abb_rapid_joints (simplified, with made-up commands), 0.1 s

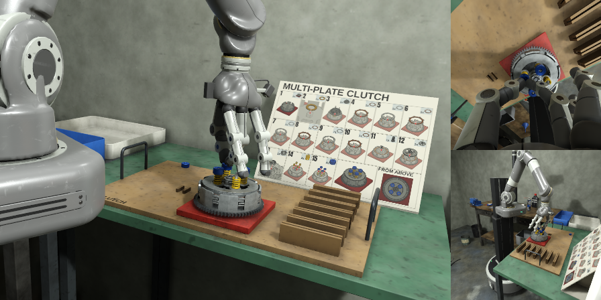R joints -35 20 -31 120 2 51 83, 502 61 132, -1 0 -100, -20 -98 0, 0, tips 0 -13 176, 30 94 176, 0 9 178, -30 107 171. Torso joints 781. Camera -70 -545 360, 66 71 -25, 74 -66 7
MoveAbsJ [-35.1,20.2,-30.9,120.1,1.5,50.9,83.1], v10, fine, tool0;
g_MoveTo 0.0;
Set_thumb [0.0,-12.8,176.0];
Set_index [30.3,94.1,176.0];
Set_middle [0.0,9.1,178.5];
Set_ring [-30.3,106.7,171.1];
Set_torso [781.1];

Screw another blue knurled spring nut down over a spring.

MoveAbsJ [-40.7,21.6,-37.2,120.3,4.9,50.8,107.4], v300, fine, tool0;
Set_thumb [0.0,-2.7,171.8];
Set_index [30.3,95.0,176.0];
Set_middle [0.0,-6.2,171.5];
Set_ring [-30.3,106.5,171.2];
